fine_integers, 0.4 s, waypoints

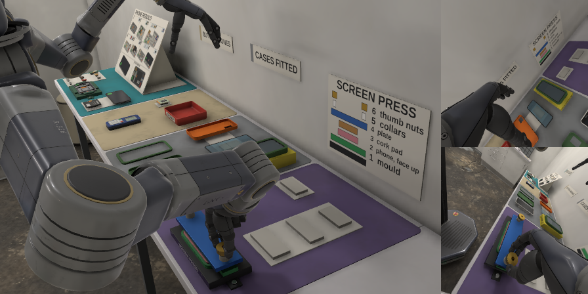R 374 -239 70, -1 -1 -100, 10 99 -1, 22, tips 14 28 124, 24 64 126, 6 65 125, -10 42 56, -22 42 51. L 555 250 313, 0 -1 -100, -95 31 0, 96, tips 15 12 123, 21 -106 124, 4 -106 125, -13 -107 122, -28 -104 102. Base. Camera 107 -877 610, 36 82 -44, 89 -44 -9
37440,-23903,7042,-1587,-31328,107,2172,1423,2806,12395,2388,6430,12551,624,6527,12511,-974,4172,5647,-2206,4192,5120,55497,25016,31311,18404,-25426,95,9600,1502,1196,12310,2112,-10563,12425,398,-10616,12531,-1257,-10692,12153,-2815,-10436,10223,0,0,0

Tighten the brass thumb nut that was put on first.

37467,-23835,7029,-7378,-30535,59,2135,1466,2696,12398,2394,6434,12548,624,6532,12511,-937,4124,5696,-2165,4162,5123,55522,25055,31243,18409,-25429,103,9600,1502,1195,12310,2112,-10562,12425,397,-10616,12531,-1257,-10692,12153,-2815,-10435,10223,1,-4,-1
